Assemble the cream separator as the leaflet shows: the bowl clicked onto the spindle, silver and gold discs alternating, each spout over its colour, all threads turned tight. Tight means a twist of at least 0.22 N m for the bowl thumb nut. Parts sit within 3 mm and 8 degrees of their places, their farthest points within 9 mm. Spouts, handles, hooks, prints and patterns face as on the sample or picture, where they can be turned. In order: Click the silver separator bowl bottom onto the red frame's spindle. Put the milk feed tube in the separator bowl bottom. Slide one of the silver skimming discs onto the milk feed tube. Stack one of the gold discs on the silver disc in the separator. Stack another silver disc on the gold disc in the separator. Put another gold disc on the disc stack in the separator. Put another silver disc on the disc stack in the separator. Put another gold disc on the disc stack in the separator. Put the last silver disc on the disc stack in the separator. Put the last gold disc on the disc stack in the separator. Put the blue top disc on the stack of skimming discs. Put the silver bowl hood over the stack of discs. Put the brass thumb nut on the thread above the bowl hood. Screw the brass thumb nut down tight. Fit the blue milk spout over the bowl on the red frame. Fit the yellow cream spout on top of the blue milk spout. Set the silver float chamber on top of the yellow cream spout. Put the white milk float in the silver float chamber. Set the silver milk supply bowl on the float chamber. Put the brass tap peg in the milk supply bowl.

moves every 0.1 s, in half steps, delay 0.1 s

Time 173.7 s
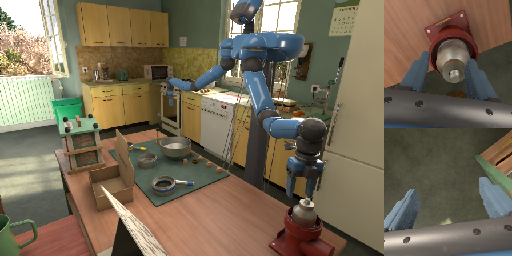C520 R450624775500600500515500401094e508569721 L588610414500600498600500501056e583577494

L448526578482520500500
L446528580484522500500
L447530582488524498500
L445530582490526499500
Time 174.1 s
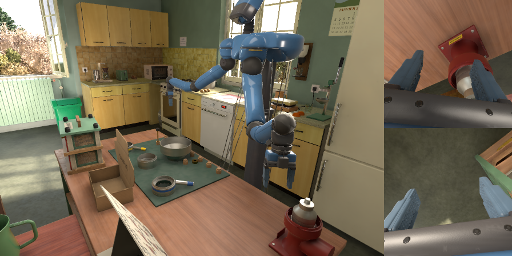C520 R450624775500600500515500401094e508569721 L576615432499599484599498486086e578594515

L445530584494526499500
L445530584498528498500
L447528584500530498500
L449528586500532498500
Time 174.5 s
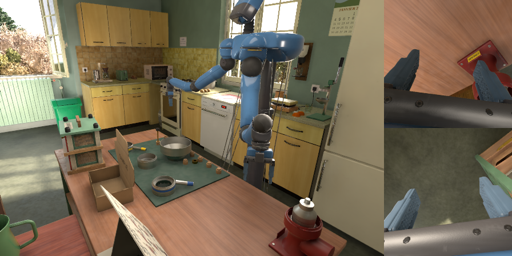C520 R450624775500600500515500401094e508569721 L565621448498598480595496468086e575602529

L449530586502534496500
L449528586504534497500
L448528588504534497500
L448528588506534497500
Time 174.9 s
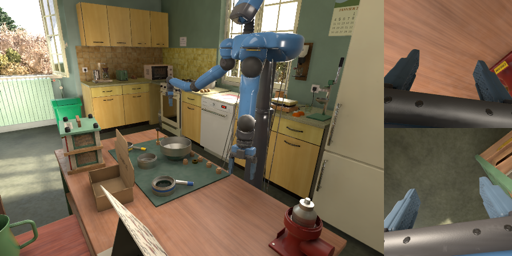C520 R450624775500600500515500401094e508569721 L554627467496598482583494445086e575607546

L449528586508534497500
L450528588508534497500
L452528589508532497500
L452528589509532495500
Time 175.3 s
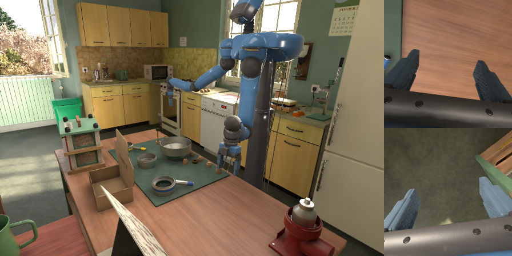C520 R450624775500600500515500401094e508569721 L541634490495599489563495423086e579609562

L452528589509530495500
L452526591509528495500
L452526589509528495500
L452528589509526495500
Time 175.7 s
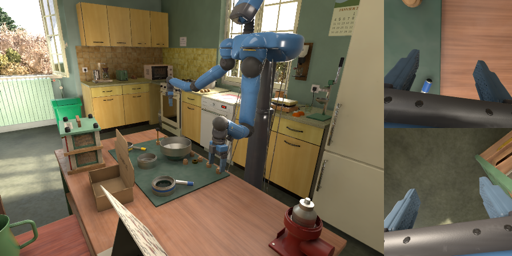C520 R450624775500600500515500401094e508569721 L532640507497600495546497411086e582609567

L452528589506522497500
L452526589504522499500
L452526589502520498500
L452526589502518500500
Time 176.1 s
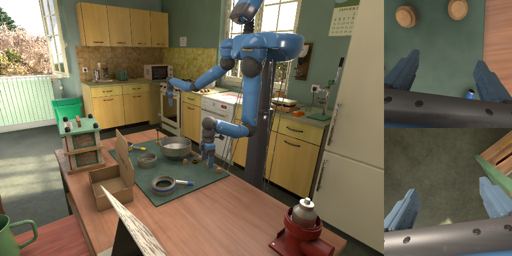C520 R450624775500600500515500401094e508569721 L520646530500600499526499403086e587608568

L453526587502518502500
L455526585502516502500
L461522570502512500500
L471516551502508500500
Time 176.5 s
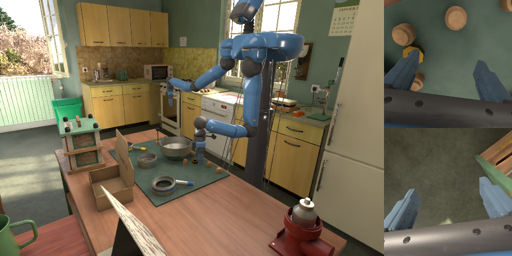C520 R450624775500600500515500401094e508569721 L510652549500600499513499401086e586609565

L484508528
hold
hold
hold
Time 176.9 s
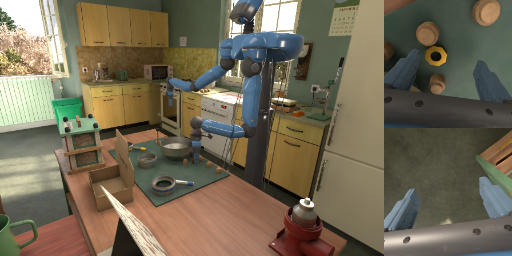C520 R449624775500600500515500401094e508569721 L507654554500600500511500401086e585609565

L498514498500502500500
L498530498
L498532498
L500526500
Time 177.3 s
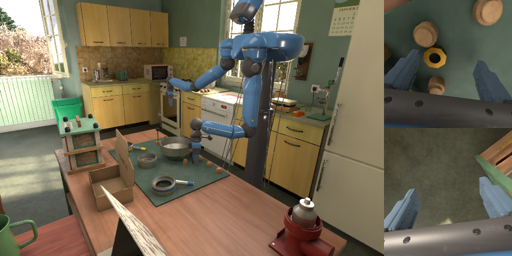C520 R450624775500600500515500401094e508569721 L507658553500600500510500400086e585609565

L500514500
hold
hold
L500500500500500500460
L500500500500500500460
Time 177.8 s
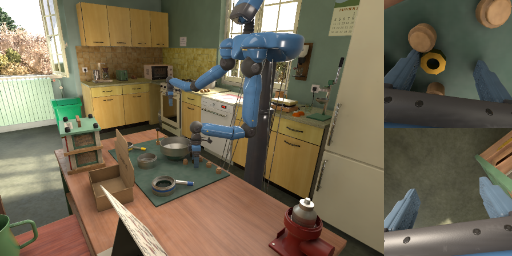C520 R450624775500600500515500401094e508569721 L507661553500600500510500400086e586609565

L500500500500500500460
hold
L502500500500500500460
L502500498500500500460
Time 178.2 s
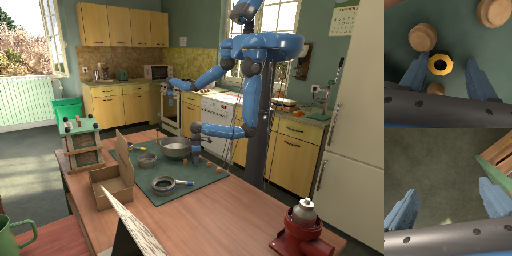C520 R450624775500600500515500401094e508569721 L507661554500600500510500400050e586609565

L500500498500500500460
L500498500500500500460
L500498500500500500460
hold
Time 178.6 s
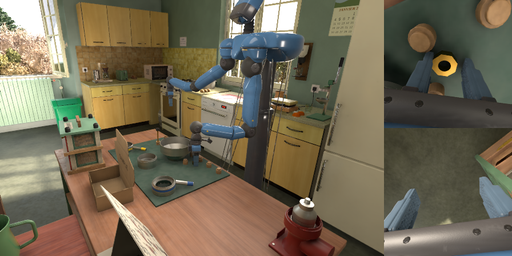C520 R450624775500600500515500401094e508569721 L507661553500600500510500400039e586609565

L500500500500500500465
hold
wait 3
L508482487500494500500
L516464470500488500500
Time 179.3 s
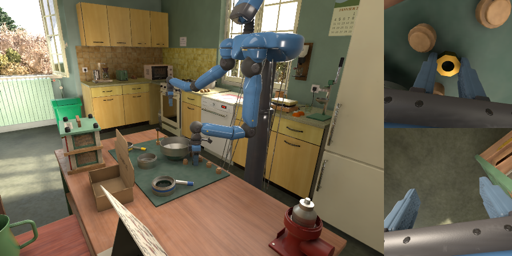C520 R450624775500600500515500401094e508569721 L507661553500600500510500400035e586609565

L525462449500478500500
L535468432500468500500
L540472426500464500500
L540474426498464500500
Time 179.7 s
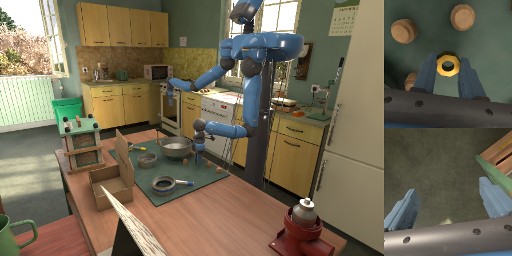C520 R450624775500600500515500401094e508569721 L513652541500600501530501404035e588608567

L537476430498462500500
L535478432500462500500
L534478436500464498500
L532478440498464498500
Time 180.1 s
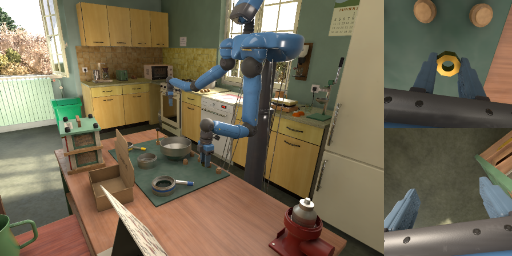C520 R450624775500600500515500401094e508569721 L522647525499600501555501417035e586608568

L529480443498464500500
L529482445498462502500
L529482447496462503500
L527482449496464503500
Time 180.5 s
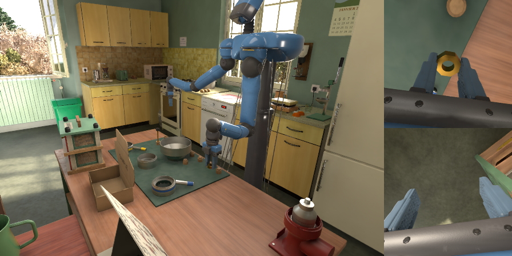C520 R450624775500600500515500401094e508569721 L528644514499600500574501433035e583609567

L524482451496464503500
L524484453496464503500
L524484457496464503500
L524484457496464503500
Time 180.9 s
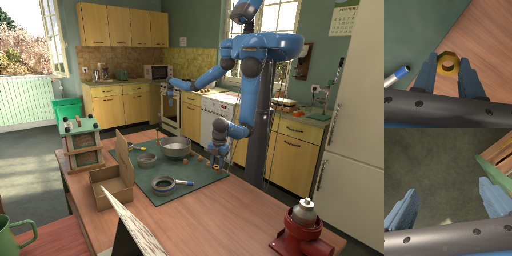C520 R450624775500600500515500401094e508569721 L533640503496600496590502457035e581609565

L522484456496464503500
L521486458496464503500
L523486461498466504500
L523486461498466504500
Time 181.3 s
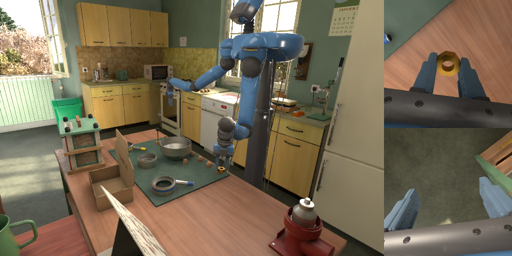C520 R450624775500600500515500401094e508569721 L538637494495600492599504484035e579609562

L521486460496464503500
L521486462496464503500
L521484462497464506500
L521484462497464506500
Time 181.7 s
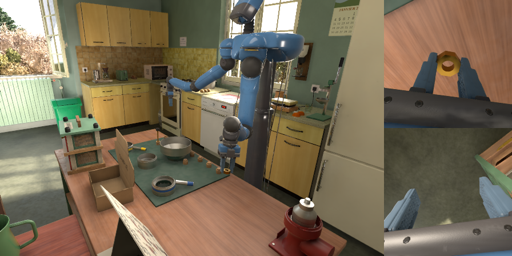C520 R450624775500600500515500401094e508569721 L543634485495599488599507511035e577609558

L521486462498464504500
L523486463498464504500
L523486463497464506500
L521486462499464506500
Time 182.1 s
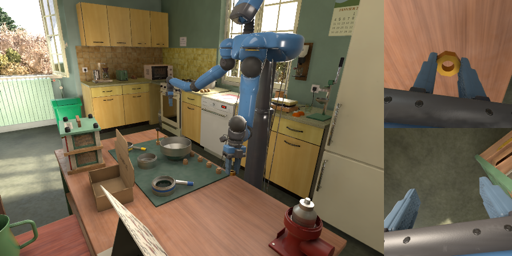C520 R450624775500600500515500401094e508569721 L549630475494599485590511541035e576608551

L521486464499464504500
L521486464498464504500
L523486463497464506500
L523486463499464506500
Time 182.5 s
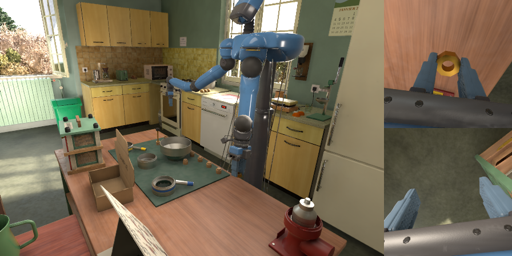C520 R450624775500600500515500401094e508569721 L553628468495598483577515562035e575607547

L523486463499464506500
L523486465497464506500
L523484463499464506500
L523484463499464506500
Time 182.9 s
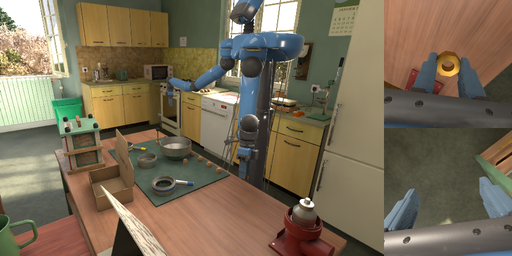C520 R450624775500600500515500401094e508569721 L558625460496598480556519581035e575605540

L523484463499464506500
L525484461499464506500
L525484461499464506500
L525484461499466506500
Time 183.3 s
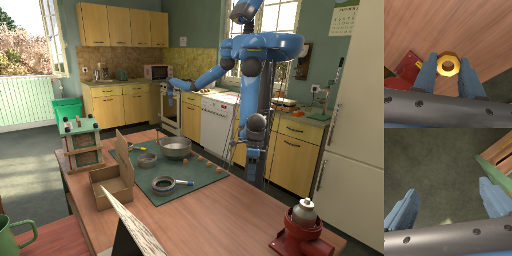C520 R450624775500600500515500401094e508569721 L563622451497598479530521593035e575603532

L525484459501466506500
L528484457501464504500
L530482457501464504500
L530482455501464506500
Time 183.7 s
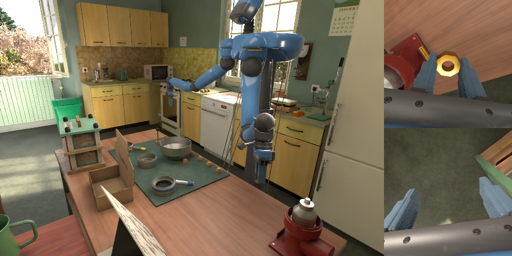C520 R450624775500600500515500401094e508569721 L570618441499598480499520598035e577598521

L530480453503464506500
L530480453505464505500
L532480454505464505500
L534480452505466505500
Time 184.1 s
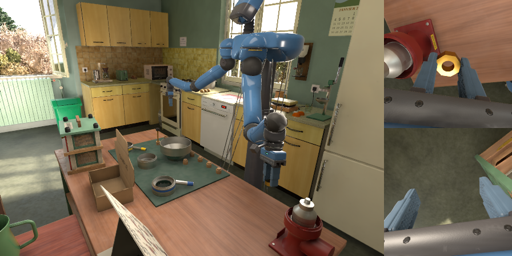C520 R450624775500600500515500401094e508569721 L576614432499598482474517595035e578593513

L537478450510466503500
L535478450512466503500
L535478450514468502500
L536480452518470502500
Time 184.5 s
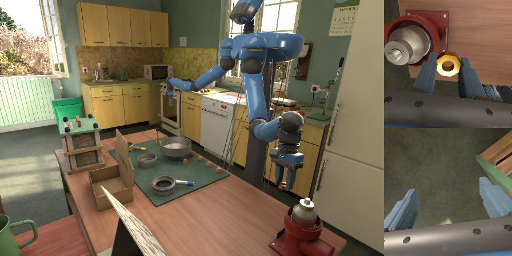C520 R450624775500600500515500401094e508569721 L584610421500599490449509586035e582583500

L537486448514468502500
L539492445506468501500
L534496452502474500500
L525498465498480500500
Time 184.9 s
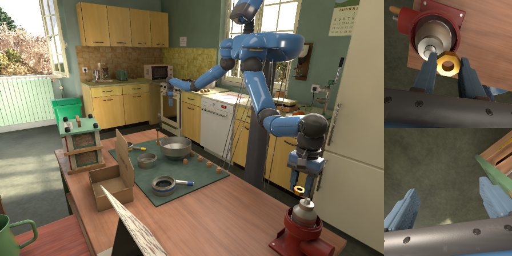C520 R450624775500600500515500401094e508569721 L592607409500600500430500571035e586565487

L512500481498490500500
hold
hold
hold
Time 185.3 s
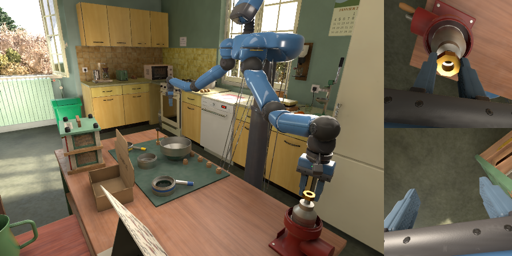C520 R450624775500600500515500401094e508569721 L596607404500600500423500564035e588558483

hold
hold
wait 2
L502510502
L502520502
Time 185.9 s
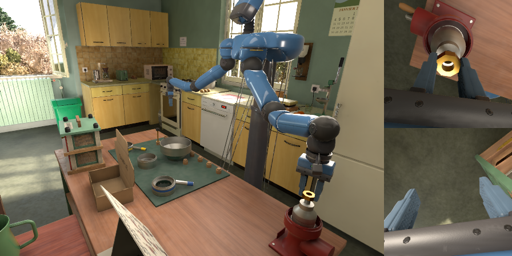C520 R450624775500600500515500401094e508569721 L595607404500600500423500564035e588559483

L500526502
L500526502
L500516502
hold
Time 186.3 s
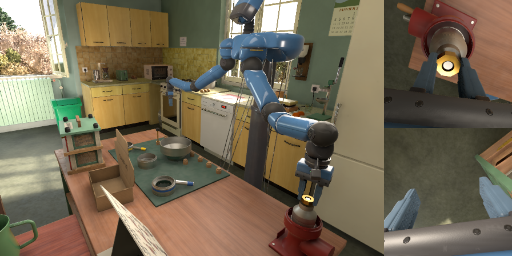C520 R450624775500600500515500401094e508569721 L596611404500600500423500564035e588560483

hold
hold
L502512502502544500500
L502512502502590500500
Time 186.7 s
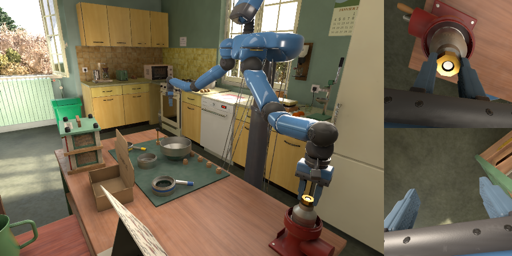C520 R450624775500600500515500401094e508569721 L596611404500600500426500568035e588559483

L502512502500604500500
L500512502500606500500
L500512502500608498500
L500510502500608498500
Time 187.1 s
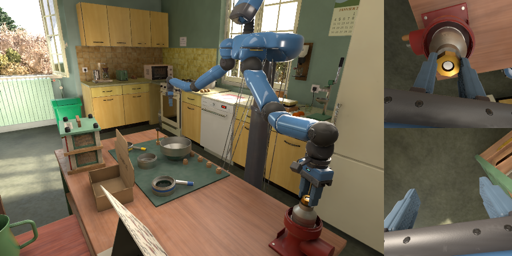C520 R450624775500600500515500401094e508569721 L596611404500600500486500599035e588559483

L502510502500606500500
L502510502500606500500
L502510502500606498500
L502510502500608498500
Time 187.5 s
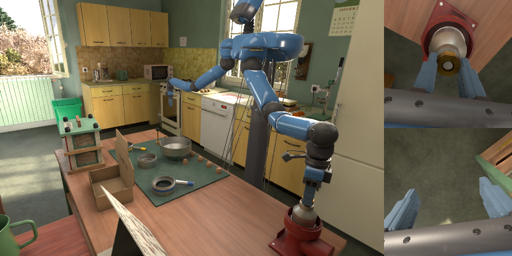C520 R449624775500600500515500401094e508569721 L596611404500600500562500578035e588559483

L502510502500608500500
L502510502500606500500
L502510502500606498500
L502510502500606498500
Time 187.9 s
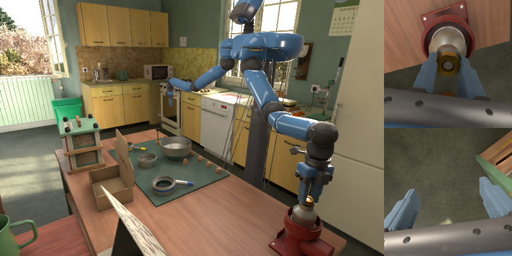C520 R450624775500600500515500401094e508569721 L596611404500600500600500508035e588559483

L502510502500608500500
L502510502500608498500
L502510502500606498500
L502510502500606500500
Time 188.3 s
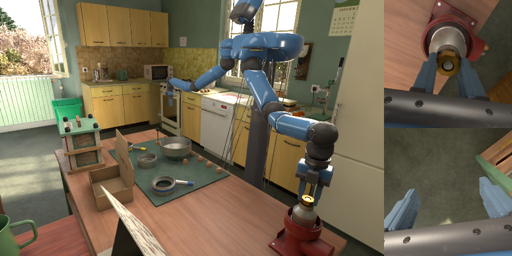C520 R450624775500600500515500401094e508569721 L595612404500600500574500433035e588559483

L502510502500606498500
L502510502500606498500
L502510502500608500500
L502510502500608500500
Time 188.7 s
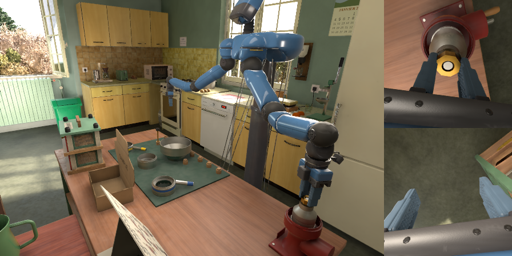C520 R450624775500600500515500401094e508569721 L595612404500600500503500400035e588559483

L502510502500606500500
L502510502500606500500
L502510502500608500500
L502508502500600500500
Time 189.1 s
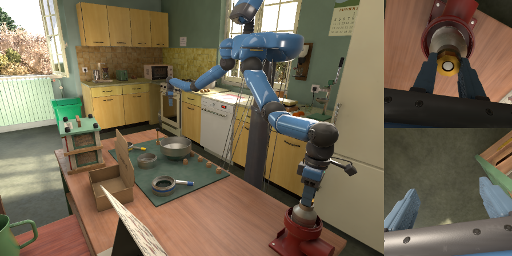C520 R449624775500600500515500401094e508569721 L596612404500600500430500429035e588559483

L502508502500562500500
L502508502500522500500
hold
hold
